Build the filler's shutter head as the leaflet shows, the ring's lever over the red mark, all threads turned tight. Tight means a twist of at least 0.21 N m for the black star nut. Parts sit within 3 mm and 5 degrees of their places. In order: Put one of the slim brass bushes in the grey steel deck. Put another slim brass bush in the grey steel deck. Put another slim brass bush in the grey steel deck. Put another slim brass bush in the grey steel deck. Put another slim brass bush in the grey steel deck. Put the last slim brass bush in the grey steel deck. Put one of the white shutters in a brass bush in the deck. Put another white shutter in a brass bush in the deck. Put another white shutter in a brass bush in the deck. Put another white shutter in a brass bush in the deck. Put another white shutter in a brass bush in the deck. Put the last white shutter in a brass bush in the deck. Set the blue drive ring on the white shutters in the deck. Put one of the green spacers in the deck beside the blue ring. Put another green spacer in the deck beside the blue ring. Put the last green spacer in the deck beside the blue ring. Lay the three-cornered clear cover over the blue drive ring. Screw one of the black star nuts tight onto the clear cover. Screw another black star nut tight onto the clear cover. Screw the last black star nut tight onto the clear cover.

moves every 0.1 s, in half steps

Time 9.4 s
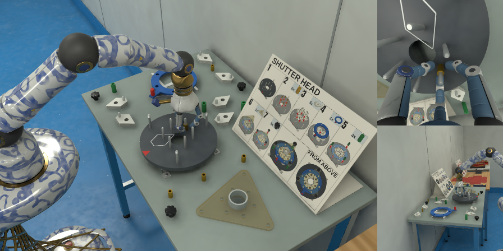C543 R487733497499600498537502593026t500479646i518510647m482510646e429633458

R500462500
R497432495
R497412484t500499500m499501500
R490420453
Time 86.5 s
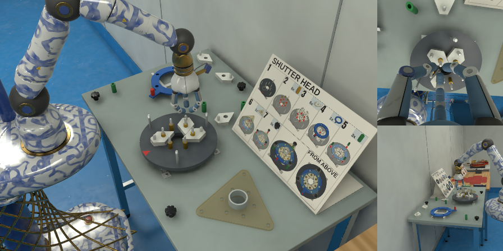C543 R492716501501600500509500400017t500482646i514508645m486508646e420616489

R604514563500524500500t500499501
R593520557500522500500
R581528549500520500500
R557542533501514498500
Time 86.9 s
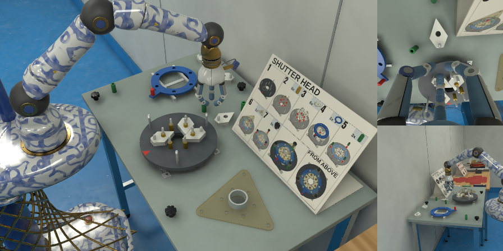C543 R511720513499600499492499400020t500481647i515509646m485509646e437631497

R532552519
R513544506
R504528501
R500512500
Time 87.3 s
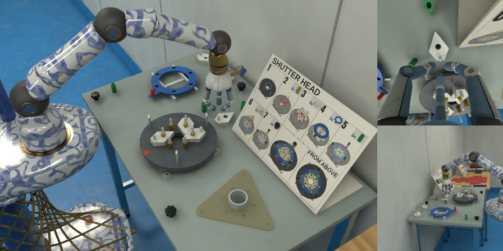C543 R516728516500600500490500401020t500481647i515509646m484509646e441638499

R500504500
hold
hold
hold
R500512500
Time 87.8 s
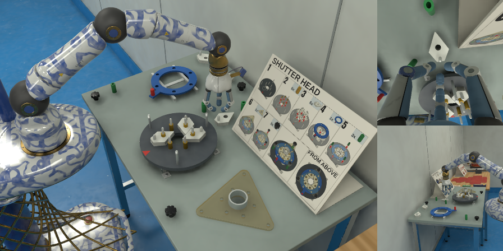C543 R516729516500600500490500401020t500481647i515509646m484509646e441638499

R500526500
R500534500
R500534500
R498534499
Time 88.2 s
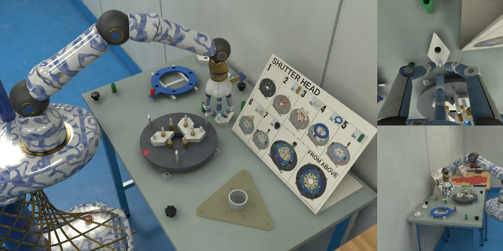C543 R516735516500600500490500401020t500481647i515509646m484509646e443640500

R498532499t500503500i499499501m502499501
R500524500t500505500i497498501m504498501
R500516500t500505500i496497500m505497500
R500508500t500505500i495497500m506497500
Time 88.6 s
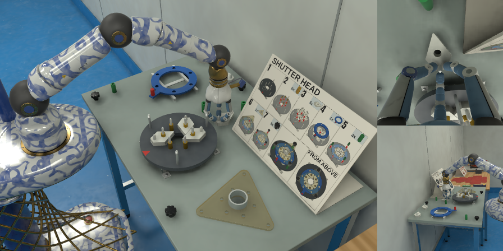C543 R516741516500600500490500401013t500486647i513508647m487507647e444643500

Rt500505500i495497500m506497500
R500500500t500505500i495497500m505497500
Rt500502499i498499499m503498498
Rt500505497i493496495m508495495
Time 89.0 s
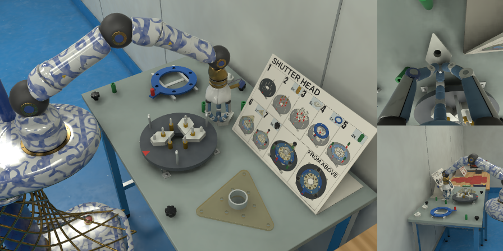C543 R516741516500600500490500401007t500489647i511506648m491505648e444643500

Rt500509494i488493491m512493491
R500498500t500511494i485492491m515491491
R500484500i486492492m514492491
R500464500
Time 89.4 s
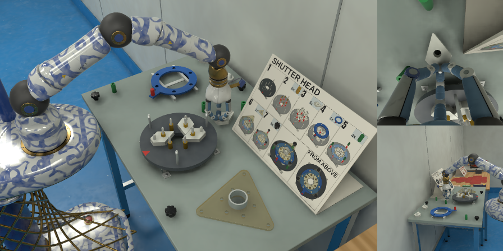C543 R516740516500600500490500401004t500490646i510506646m492505647e444642500

R500432500
R499404497
R492390491
R483392480500496500500
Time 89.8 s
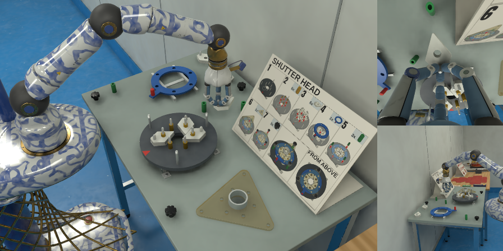C543 R515720514501600500490500400004t500490646i510506646m492505647e439635499

R462418456499476502500e457442463
R442448433499456502500
R428470416500446500500
R422480410499444502500
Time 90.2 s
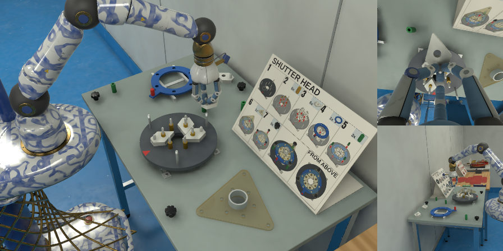C543 R504710502501600500517500401004t500490646i510505646m492505646e428621490

R420486405499444502500
R420488405499444502500
R421488407497446501500
R425488415497448501500
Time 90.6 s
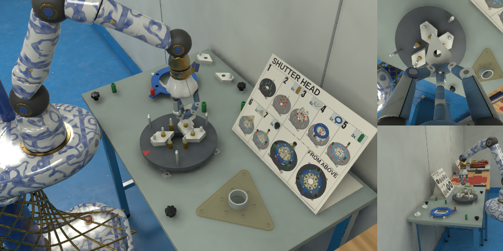C543 R485706480501600500558499419004t500490646i510505646m492505646e413611480

R436496427499452502500
R450508440499458502500
R466528457499474502500
R477542474499490502500
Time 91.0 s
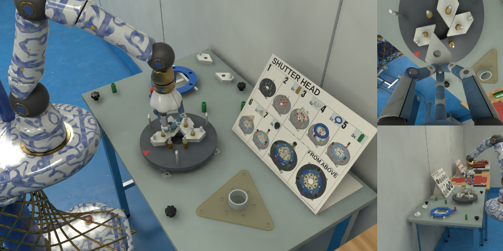C543 R476710469501600501576500435004t500490646i510505646m492505646e405607476

R489538488
R497526495
R498512499
R500504500
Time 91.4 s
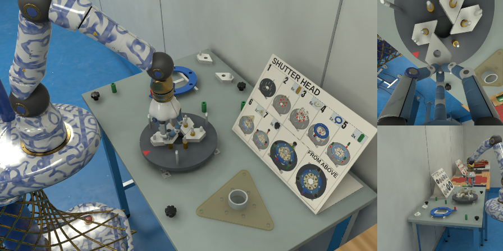C543 R475715468500600500576500436004t500490646i510505646m492505646e407608476

R500500500
hold
R500500500
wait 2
R498506499504504499500i487491491m513492492
R496514499509508499500
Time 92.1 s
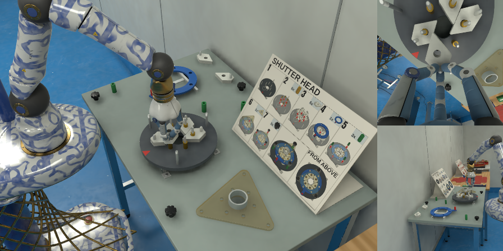C543 R475715468500600501576501435004t500490646i510505646m492505646e407608475

R497522497506508500500
R499526497
R499528497
R499530497
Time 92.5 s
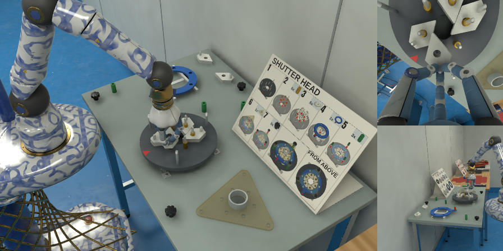C543 R474721468500600504573503432004t500489646i510505646m492505647e409610474

R501526498
R500516500
R499508502
R499504504
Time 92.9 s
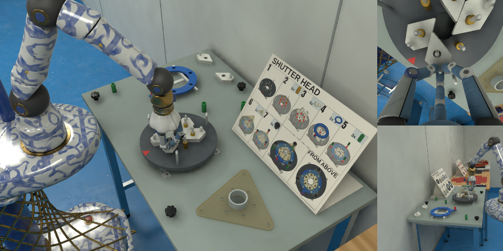C543 R474725468500600504573503432004t500489646i510505646m492505647e412611474

R501504504
hold
R500502500
R499504496
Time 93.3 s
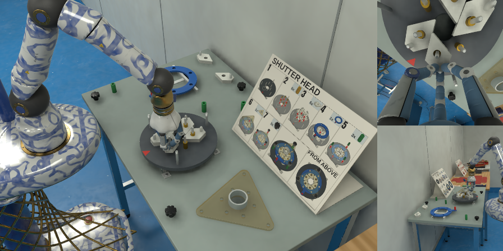C543 R474726468500600504573502432004t500489646i510505646m492505647e412611474

R499512496
R501516498
R500518500502498501500
R501518503500496500500t500509496i490494495m509494495
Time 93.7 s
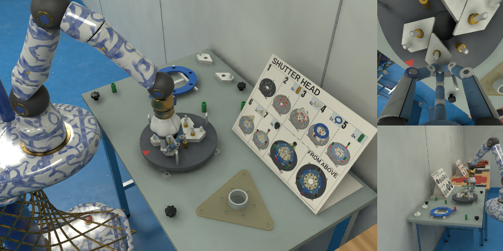C543 R474729468500600504574503432004t500489646i510505646m492505647e414612473

R501514503t500503498i497498498m503498498
Rt500499500i501500500m499500500
Rt500499500i501500500m499501500
Rt500498500i501501500m499501500
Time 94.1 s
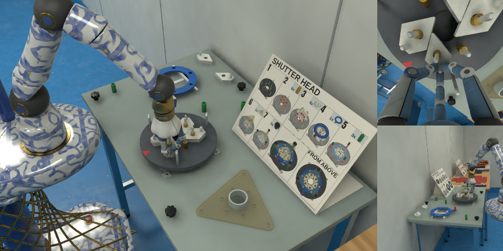C543 R474731468500600504575503433008t500488647i511506647m491505647e415613473

R500500500t500498500i502501500m498501500
Rt500495499i505503499m494503499
Rt500495500m494504500
Ri503502500m495503500
R500498500
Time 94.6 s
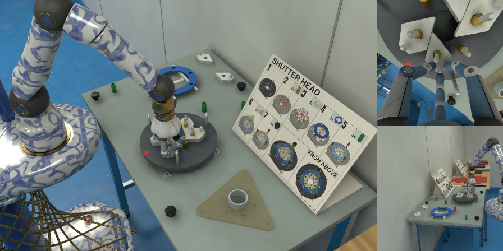C543 R474731468500600504575503433020t500482647i516509646m485509647e415613473

R500484500t500499500
R500464500
R504438508
R510420522501496498500
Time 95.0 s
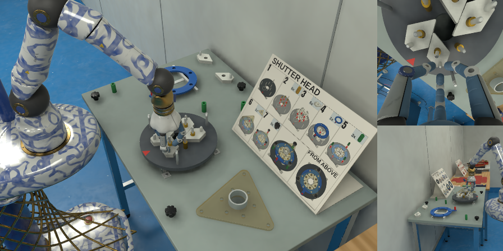C543 R475723469500600504575502433022t500481647i516509646m484510647e411610474

R523434552502484494500
R537462579502472492500
R550486600503466490500
R555498610504464489500
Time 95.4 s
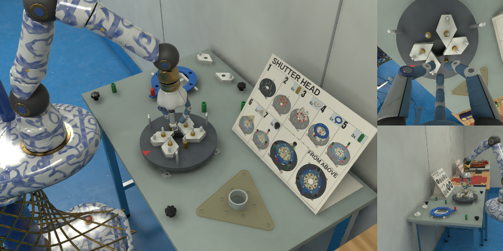C543 R482714484505600506585499447022t500481647i516509646m484510647e410609478

R554504612504464487500
R555506615502464486500e540522519
R553506614501464485500
R554504612501464485500
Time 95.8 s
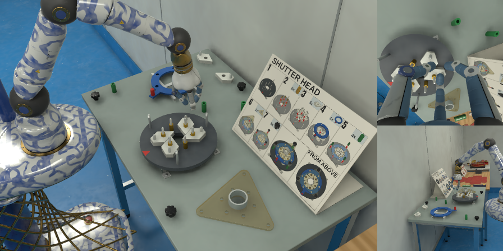C543 R494715508512599509595491472022t500481647i516509646m484510647e418614483

R555504615501464485500
R556504613501466485500
R554506612499466485500
R553506614499464485500
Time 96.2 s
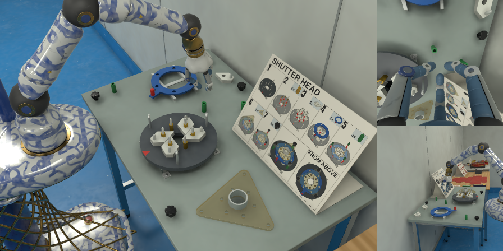C543 R504715529518598512598483494022t500481647i516509646m484510647e428622492

R555506615499464485500
R556506613497466484500
R554506612497466482500
R555506610495466482500
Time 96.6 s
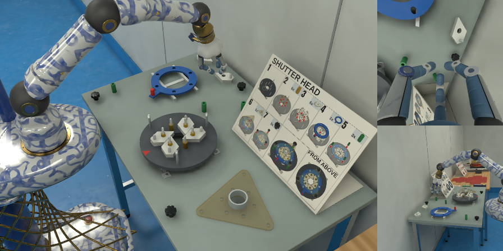C543 R516717553524596514594474520022t500481647i516509646m484510647e437634504

R552512599495466482500
R544520586495470484500
R535536560497482489500
R526548538
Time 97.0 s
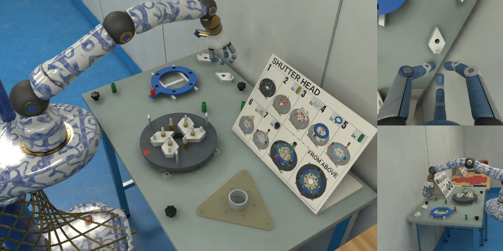C543 R527721574531594517584465542022t500481647i516509646m484510647e443651516

R517544518
R508528507
R502514501
hold
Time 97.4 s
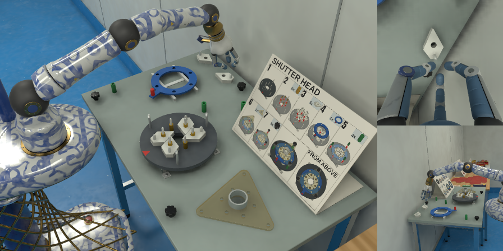C543 R529728577531593518583464542022t500481647i516509646m484510647e444658519

hold
hold
hold
R503512499
R503526497
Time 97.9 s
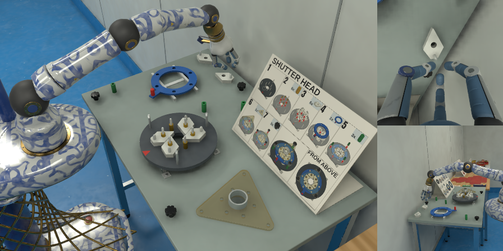C543 R529728577532593518583464542022t500481647i516509646m484510647e445658519

R505536497
R504536499
R504534501
R504530501t500503500i498499500m502498500
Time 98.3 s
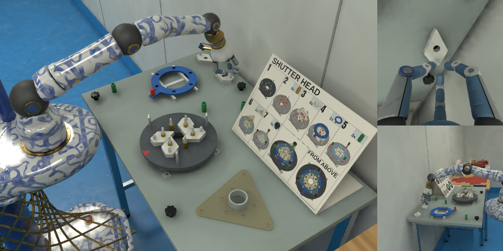C543 R530736577531593518583464542022t500481647i516509646m484510647e446662519

R504524501t500505500i496498500m504497500
R504518501t500505500i496498500m504497500
Rt500505500i496498500m505498500
R500504500t500505500i496498500m505498500
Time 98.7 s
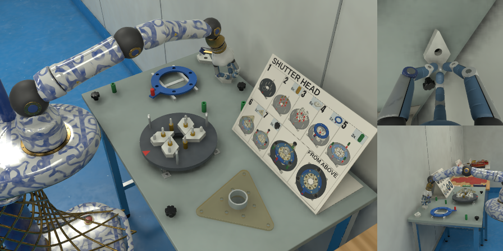C543 R531740577531593518583464542013t500486647i513507647m487507647e446665520

Rt500505500i496498500m505498500
R500500500t500500499i499500500m505497500
Rt500502499i497497498m503498498
Rt500507497i491494495m508495495
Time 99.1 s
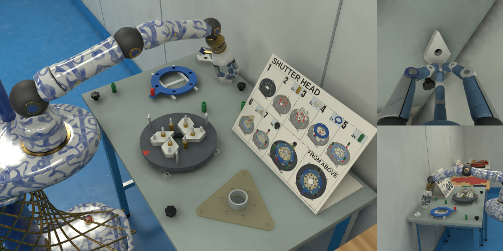C543 R531740577532593518583464542008t500488647i512507647m491505648e446665520

R498498499t500509496i489493493m509495493
R496484499i489494494m509495494
R494464494
R485434481
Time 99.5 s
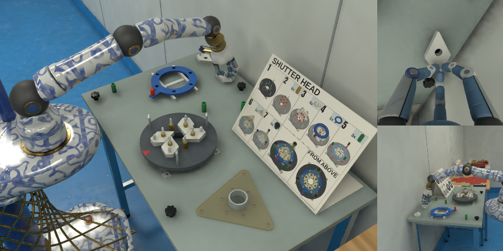C543 R531738577531593518583464542005t500490646i511506647m492505646e446662519

R477414461
R468422429499498504500
R463444400498498506500t500509496i488493493m510495495e478404419
R462462383496498505500t500510495i486492492m511494494
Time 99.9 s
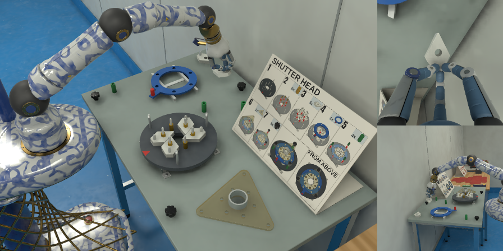C543 R524722563530594517583465543005t500490646i510506647m492505646e441641507

R459470380496498507500i486491491m512494493
R459474380
R460476378496498507500
R460474378496498507500
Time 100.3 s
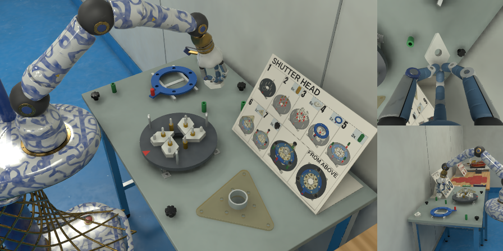C543 R517717541528595516584468544004t500491646i510506646m492505646e433626491

R462474378496498507500
R462474378498498508500
R460476376498498508500
R460474378496498505500
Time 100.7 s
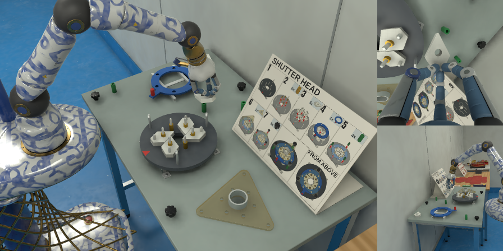C543 R508712515524596515584472546004t500491646i510506646m492505646e423617478

R462474378496498505500
R461474380496498507500
R464478383496500507500
R468484397496500505500
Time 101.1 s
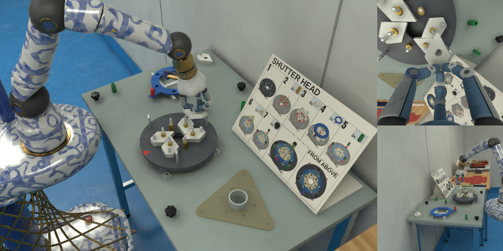C543 R498706487520597512585476548004t500491646i510506646m492505646e413612470

R473494415498498506500
R480518439
R488538460
R494538479497500501500
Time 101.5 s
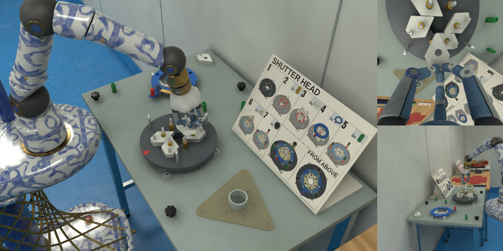C543 R494709473518598512585479549004t500491646i510506646m492505646e410612465

R498528493
R500514500t501509495i487493492m509496495
Rt501507496i489494494m507497496e501502492
Rt501507496
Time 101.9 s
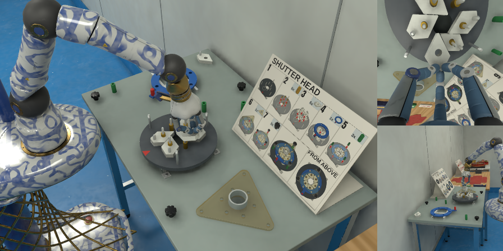C543 R494713472517598511585479549004t500491646i510506646m492505646e412613464

R500500500t501507496
hold
hold
hold
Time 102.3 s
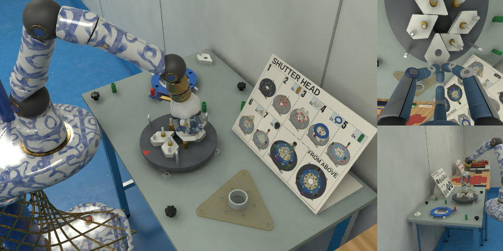C543 R494713472517598511585479549005t500491646i510506646m492505646e412613464

R499500497513498506500
R499502496527496513500
R503504490533494515500t501507496i489493493m508496496
R502504494529494514500t501508496i487492492m509495495
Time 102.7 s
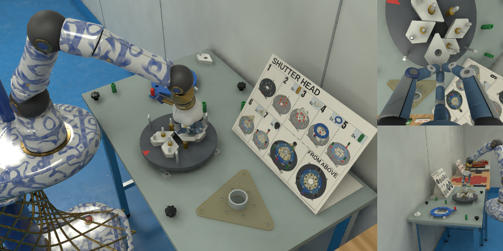C543 R493714472508595529585478548005t500490646i510506646m492505646e415617456

R501506496518498508500t501507496i489493493m508496496
R499512497508504502500t501507497m507497497
R498520499502506501500t501507497
R501524498t501507497
